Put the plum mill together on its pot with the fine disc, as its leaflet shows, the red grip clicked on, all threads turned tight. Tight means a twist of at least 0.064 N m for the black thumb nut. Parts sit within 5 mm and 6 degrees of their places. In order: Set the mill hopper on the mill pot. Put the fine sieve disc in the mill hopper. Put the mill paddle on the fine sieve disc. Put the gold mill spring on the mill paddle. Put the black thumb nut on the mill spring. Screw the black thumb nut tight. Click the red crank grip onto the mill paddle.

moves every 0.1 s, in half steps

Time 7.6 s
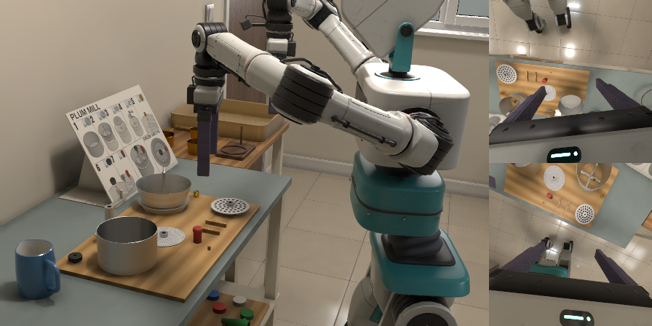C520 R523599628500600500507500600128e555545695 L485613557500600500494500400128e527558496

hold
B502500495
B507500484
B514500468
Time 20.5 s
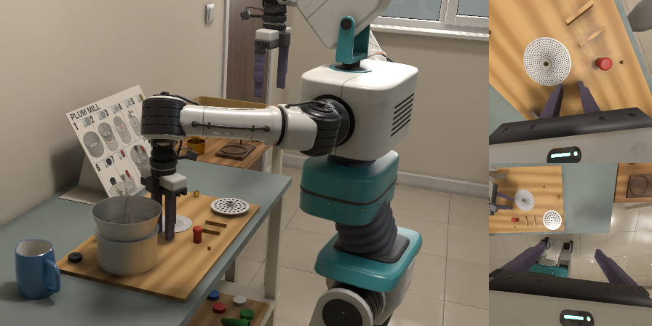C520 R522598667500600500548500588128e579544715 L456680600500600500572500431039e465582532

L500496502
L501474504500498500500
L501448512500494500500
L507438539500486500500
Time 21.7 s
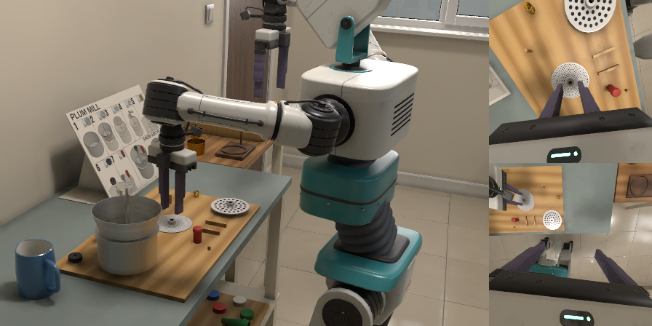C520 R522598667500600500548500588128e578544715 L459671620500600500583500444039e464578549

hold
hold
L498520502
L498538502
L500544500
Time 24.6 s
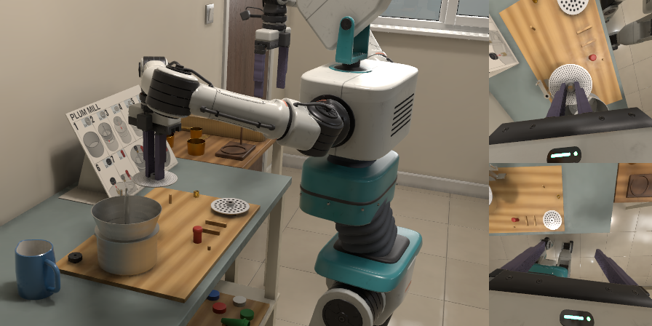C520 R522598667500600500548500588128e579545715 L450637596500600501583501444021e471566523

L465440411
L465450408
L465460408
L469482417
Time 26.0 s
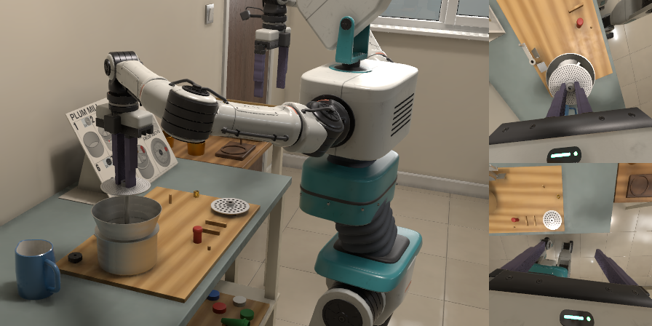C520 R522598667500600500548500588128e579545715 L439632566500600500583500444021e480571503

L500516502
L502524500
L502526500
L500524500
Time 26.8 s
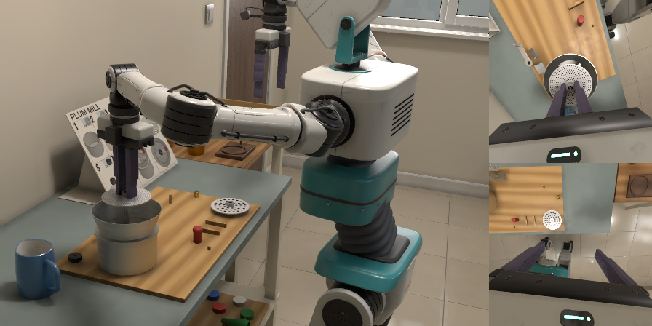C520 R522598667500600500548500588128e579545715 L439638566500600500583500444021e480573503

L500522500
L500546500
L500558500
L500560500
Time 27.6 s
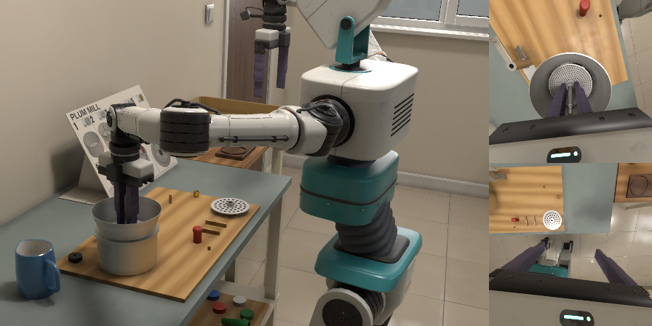C520 R522598667500600500548500588128e579544715 L439661566500600500583500444021e478579504

L500522500
hold
L500500500
hold
L500502500500500500517
hold
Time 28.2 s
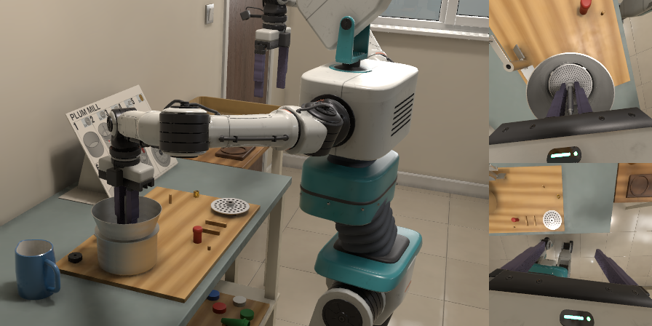C520 R522598667500600500548500588128e579544715 L439663566500600500583500444021e478579504

hold
hold
hold
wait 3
L500472500
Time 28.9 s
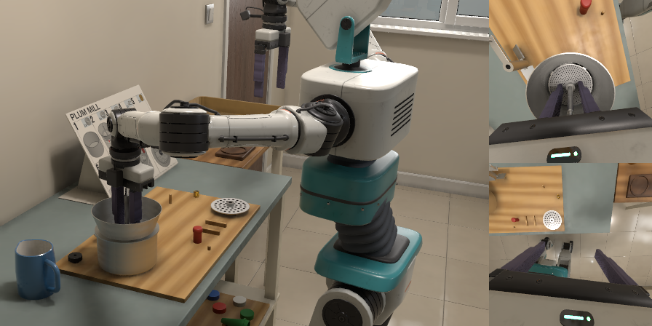C520 R522598667500600500548500588128e579544715 L439663566500600500583500444038e478579504

L500442500
L498416502
L500400500
L500396500
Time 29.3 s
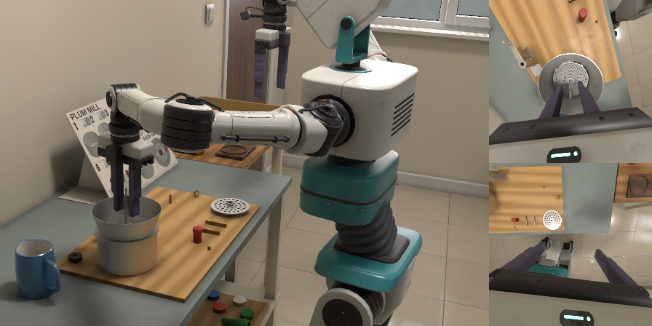C520 R522598667500600500548500588128e579544715 L439646566500600500583500444038e479576503

L499404504e502464510
L490428521500496500500
L479456542500492500503
L464488568498486498500
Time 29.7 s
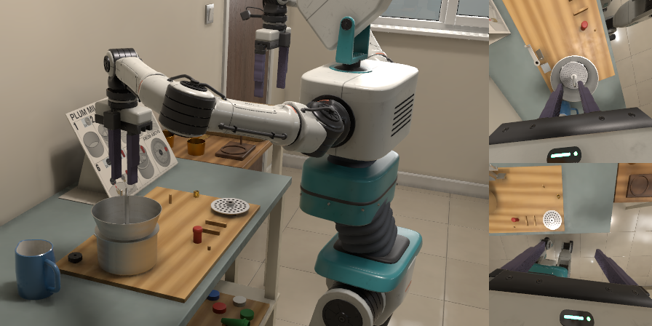C520 R522598667500600500548500588128e579545715 L437630571500600501585501447038e478569508

L454514586498482498504
L453536593500480500500
L455548588502478502500
L457560580500480502500
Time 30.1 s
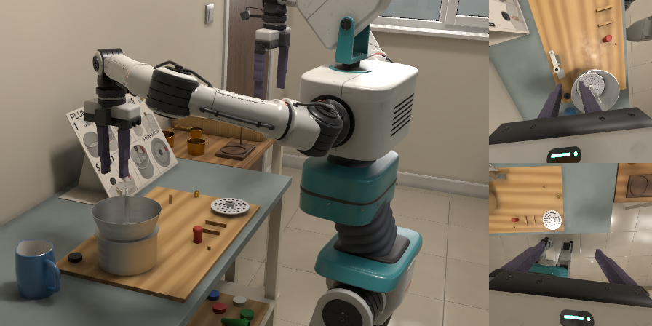C520 R522598667500600500548500588128e579545715 L427636590501600500592499460042e469568528

L464568568500484502500
L479566542501488504500
L489554517e493518516
L496530501e497508503
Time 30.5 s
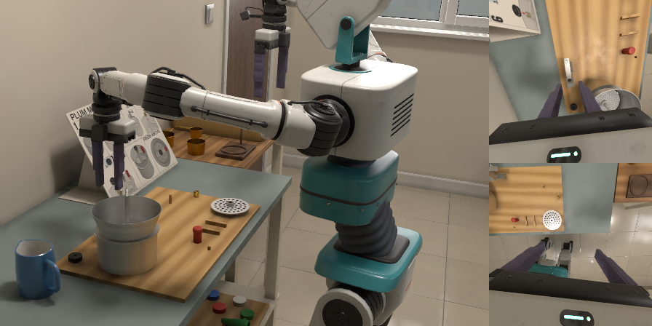C520 R522598667500600500548500588128e579545715 L422649599500600499595499468042e465573539

Le500500498
L500502500
hold
hold
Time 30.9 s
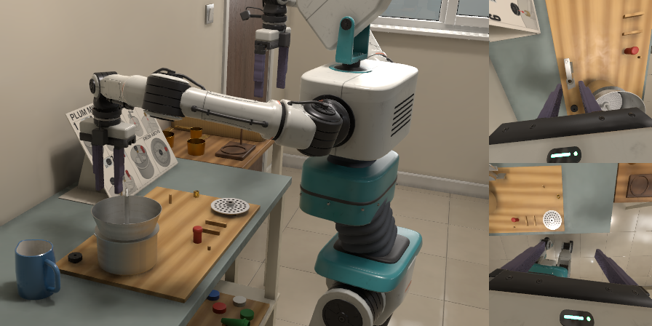C520 R522599667500600500548500588128e579545715 L422650599500600500595500468042e465573539

L498522500
L497546503
L497560503
L498562500
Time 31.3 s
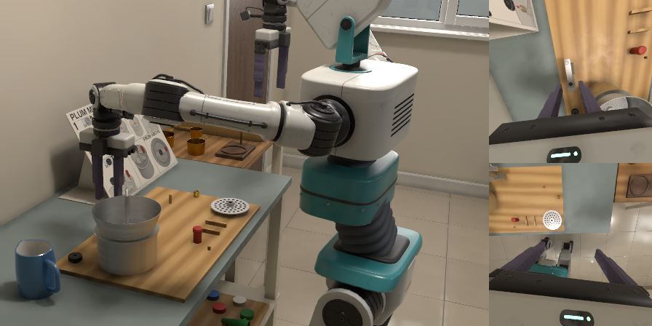C520 R522598667500600500548500588128e579545715 L421658600500600500595500468042e465577540

L500556500
L500546500
L500526500
hold
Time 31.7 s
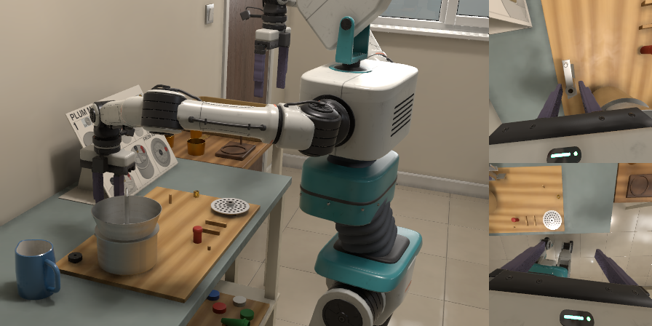C520 R522598667500600500548500588128e579545715 L421668600500600500595500468042e464581541

L500500500
hold
L500500500500500498460
L500500500500500498460
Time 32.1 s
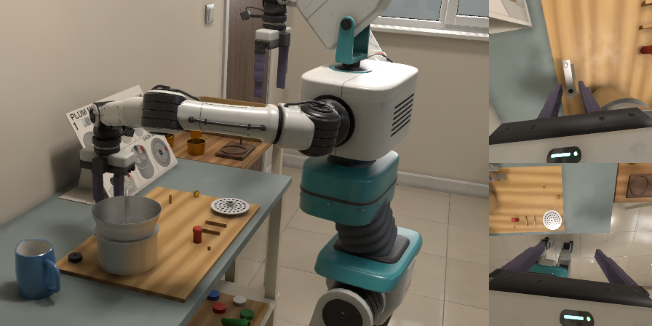C520 R522598667500600500548500588128e579545715 L421668600500600500595499468042e464581541

L500500500500500500460
hold
hold
L500500500500500500473
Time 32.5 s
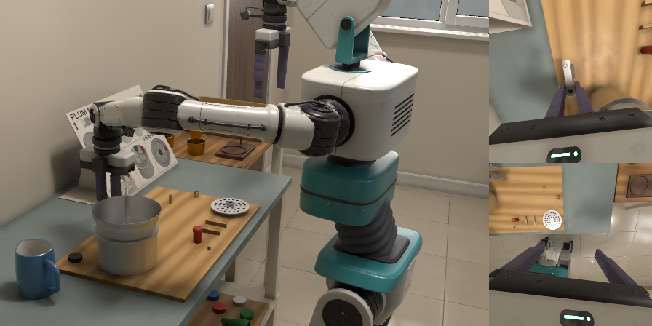C520 R522598667500600500548500588128e579545715 L421668600500600500595500468024e464581541

hold
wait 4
L500470500
L500438500
L500408500
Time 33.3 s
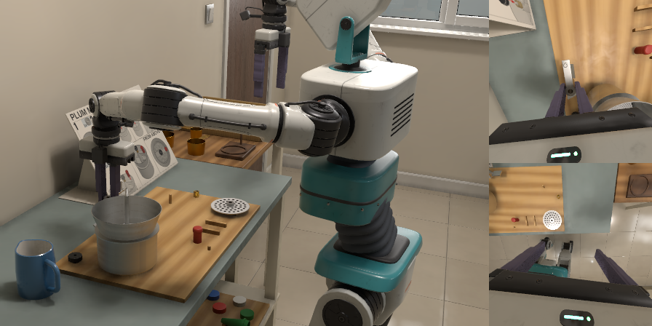C520 R522598667500600500548500588128e579545715 L421660600500600500595500468023e464579540

L502392498500498500500e510448491
L505382493
L508382488500496500500
L512384479
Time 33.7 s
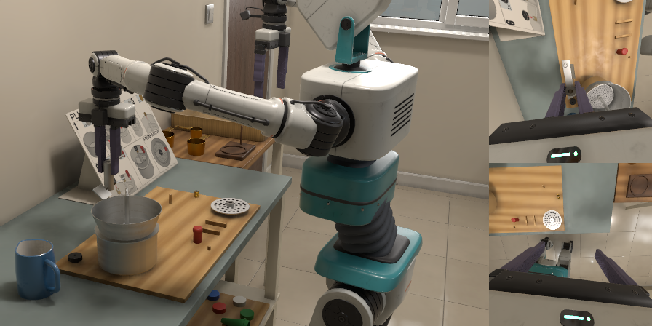C520 R522598667500600500548500588128e579545715 L422634598499600500595501470023e467568537

L516388470500496498500
L524398453500496498500
L533412437498494500500
L542444416e531480421
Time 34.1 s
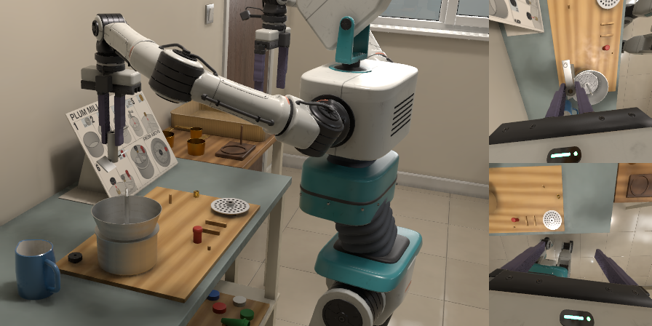C520 R522599667500600500548500588128e579545715 L429614586499600500596501473023e471560528

L548478405500496498500
L548514407
L541538419500496498500
L527546449
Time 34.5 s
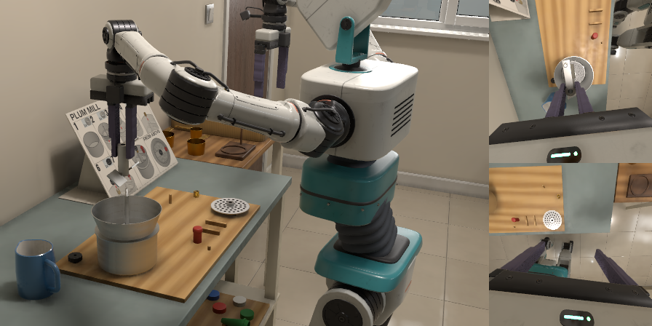C520 R522598667500600500548500588128e579545715 L438617568499600501597501476023e479564508

L515542476
L505526493
hold
hold
hold
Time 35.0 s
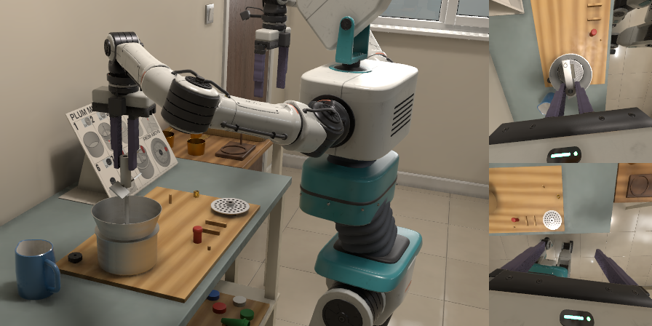C520 R522598667500600500548500588128e579545715 L439622566500600500597500476023e480567505

hold
L500514500
L500526500
L500530500
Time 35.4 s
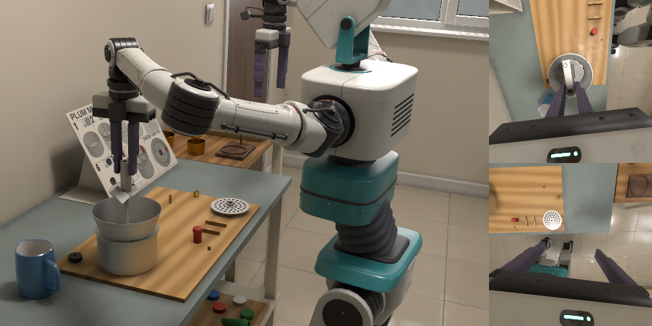C520 R522598667500600500548500588128e579545715 L439625566500600500597500476023e480568504

L500526500
L502516500
hold
hold
hold
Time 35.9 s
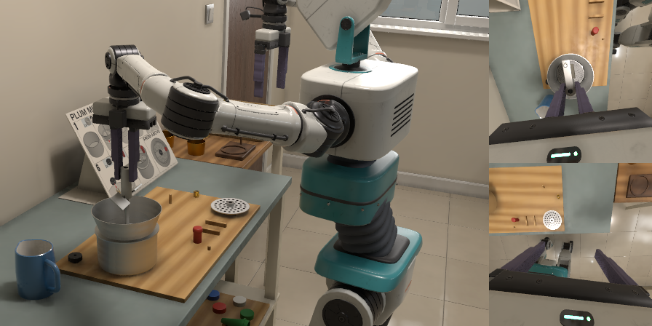C520 R522598667500600500548500588128e579545715 L439628566500600500597500476023e480570504

L500518500
L500538500e498504500
L500552500
L500554500500500500500
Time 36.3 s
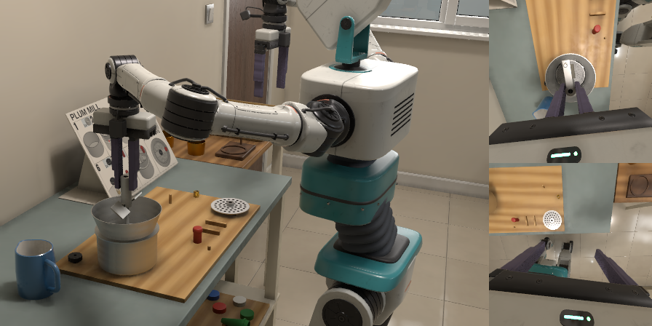C520 R522598667500600500548500588128e579544715 L439635566500600500597500476023e480571503

L500558500
L500556500
L500546500
L500534500
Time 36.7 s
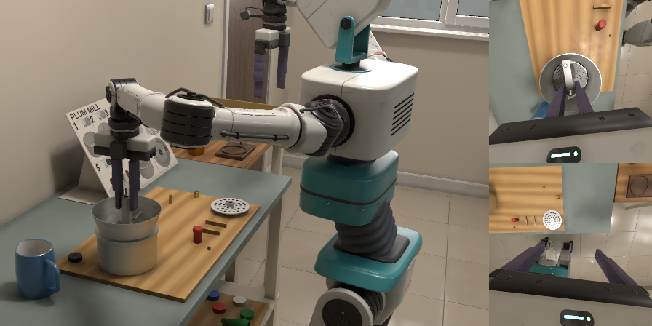C520 R522599667500600500548500588128e579544715 L439647566500600500597500476023e479575503

L500518500
hold
hold
L500502500500500500519
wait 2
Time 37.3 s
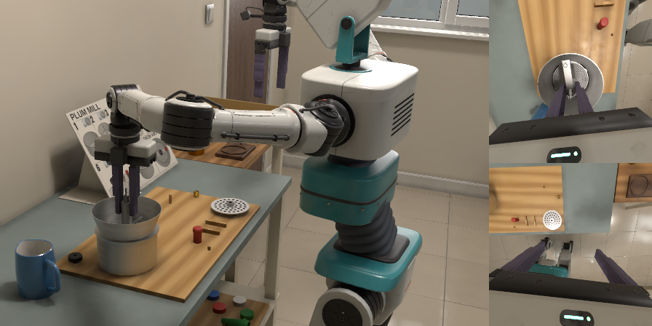C520 R522598667500600500548500588128e579544715 L439649566500600500597500476023e479575503

hold
hold
L500500500
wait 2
L500470500
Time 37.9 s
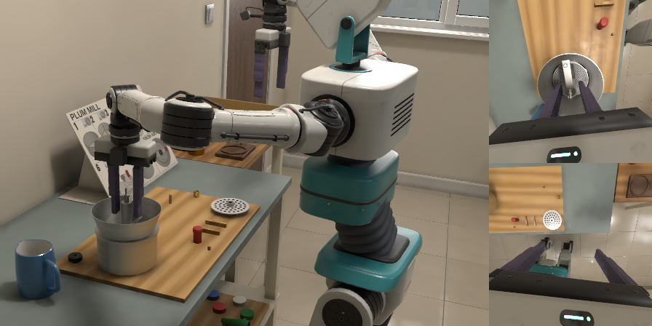C520 R522598667500600500548500588128e579544715 L439650566500600500597500476042e479575503

L500440500
L500422502e505474503
L501422506e502468510
L511444530
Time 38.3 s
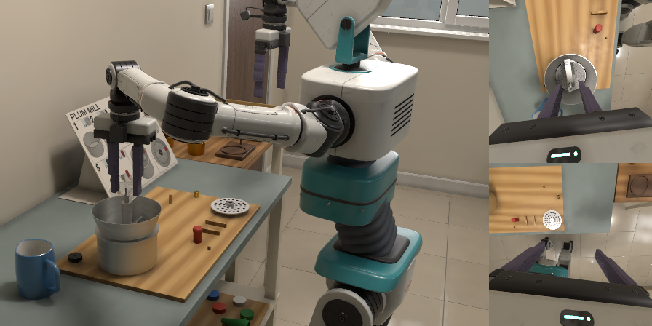C520 R522599667500600500548500588128e579545715 L439635567500600500597500476042e480571503

L520472559500498498497
L528498588500496498500
L532512605500496500500
L538520610500496500500
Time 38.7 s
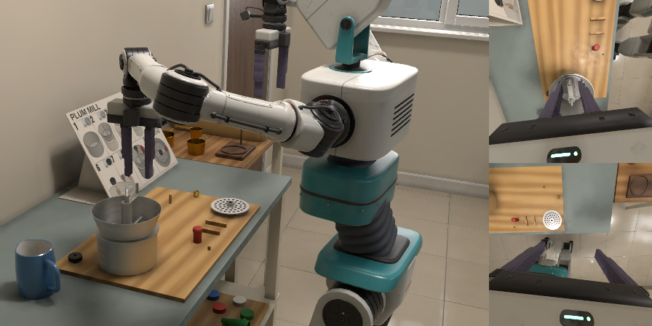C520 R522598667500600500548500588128e579545715 L445632584500600499598499478039e474566516

L538526610502494500496e473482586
L536530611502494502500
L536532611502494502500
L536534611502494500500
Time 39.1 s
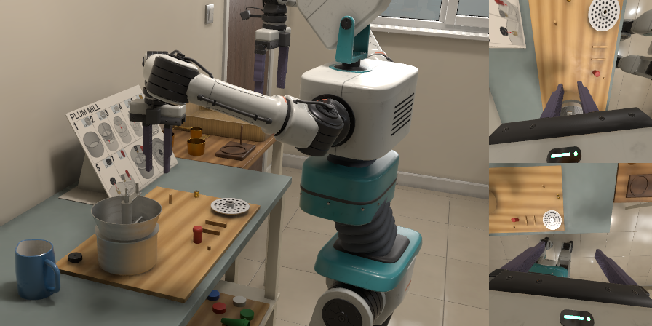C520 R522598667500600500548500588128e578544715 L453639608500600499598500483035e468563536

L535534609502494500500
L535536607502494502500e498508601
L533538607502494502500e507510601
L533540607502494502500
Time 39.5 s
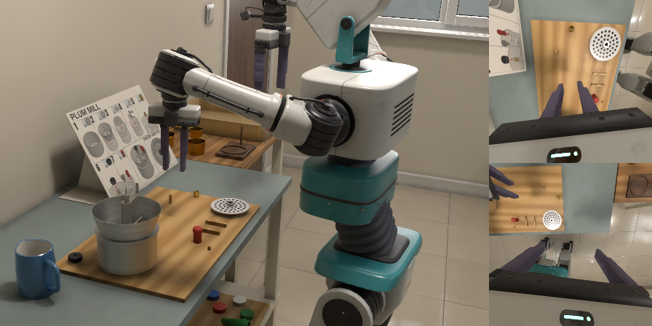C520 R522599667500600500548500588128e578544715 L460646632500600499599500487035e468565559

L535544607502494502500
L534546605502494502500
L532548604
L529552598502496502500
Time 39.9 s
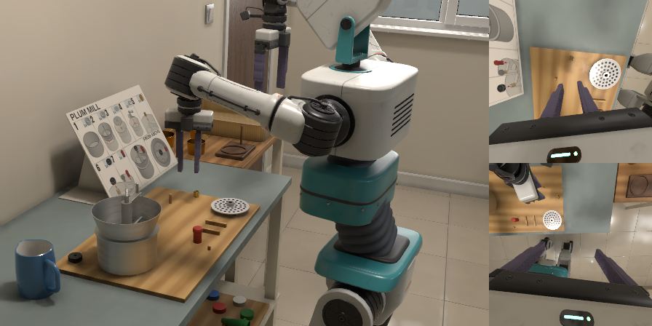C520 R522598667500600500548500588128e578544715 L468656655500600499600500491035e473573582

L525554584502496502500
L514554554
L504548526
L498528509
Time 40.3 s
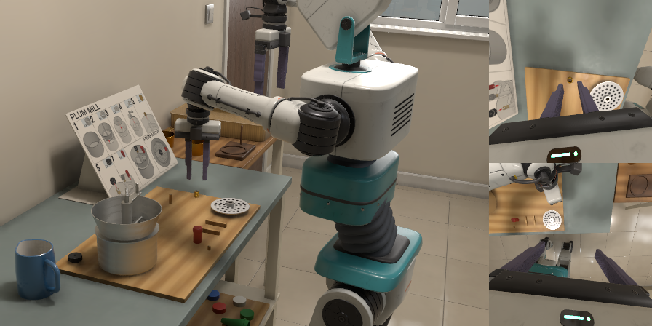C520 R522598667500600500548500588128e579545715 L472668668500600499600500493035e480582595

hold
hold
L498500498
hold
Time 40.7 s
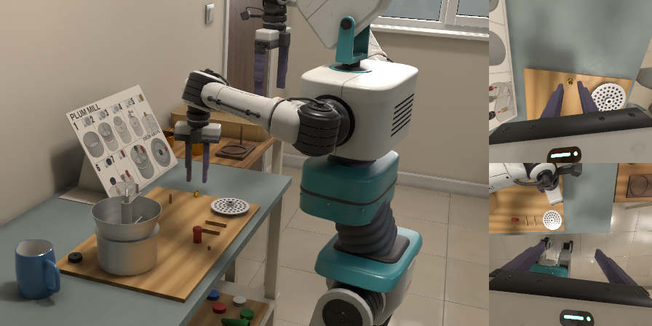C520 R522598667500600500548500588128e579545715 L472669668500600500600500493035e480583595

hold
hold
L498524500500498500500
L498550498
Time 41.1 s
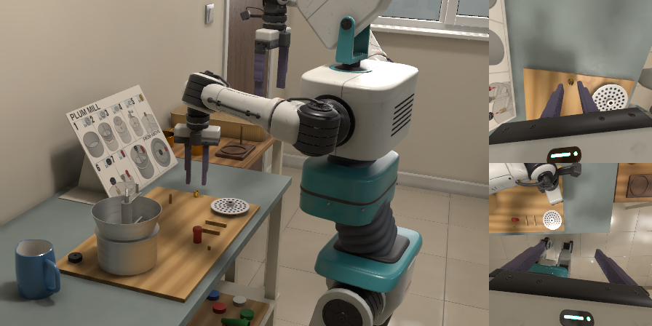C520 R522598667500600500548500588128e579545715 L471672668500600500600500494035e480584596

L500558498
L500548500
L500528500
L500510500
